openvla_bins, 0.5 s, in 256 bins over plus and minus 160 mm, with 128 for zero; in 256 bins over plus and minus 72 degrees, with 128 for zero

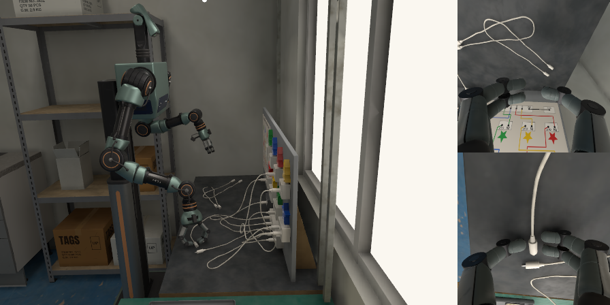R -137 383 1386, 15 99 4, 90 -15 42, 22, tips 0 -20 129, 12 18 129, -12 19 130. L -95 -3 1951, 40 88 24, 1 -27 96, 22, tips 0 20 129, 12 -19 131, -12 -19 130. Base. Camera 740, -3 -96 -27

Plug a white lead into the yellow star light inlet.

128 128 128 128 128 128 22 128 132 128 128 124 128 128 121 128 128 128 128 128 128 128 44 128 128 128 128 128 128 128 128 128 128 128 128
